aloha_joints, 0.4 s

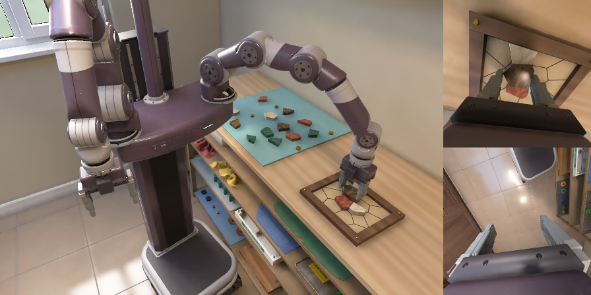R joints 31 -8 35 130 1 24 -17, 248 -301 1067, 0 0 -100, 26 96 0, 94. L joints 22 60 24 54 0 42 -115, 533 375 906, 0 0 -100, 100 -6 0, 58. Torso joints 819. Base. Camera 847 -403 1645, -64 48 -60, 62 79 -2
[0.375, 1.039, 0.413, 0.949, 0.002, 0.738, -2.007, 0.62, 0.549, -0.146, 0.609, 2.269, 0.012, 0.410, -0.293, 1.00, 0.819, 0.000, 0.000, 0.000]

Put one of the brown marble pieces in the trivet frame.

[0.374, 1.068, 0.412, 0.932, 0.002, 0.725, -2.005, 0.56, 0.550, -0.146, 0.610, 2.269, 0.012, 0.410, -0.293, 1.00, 0.819, 0.000, 0.000, 0.000]
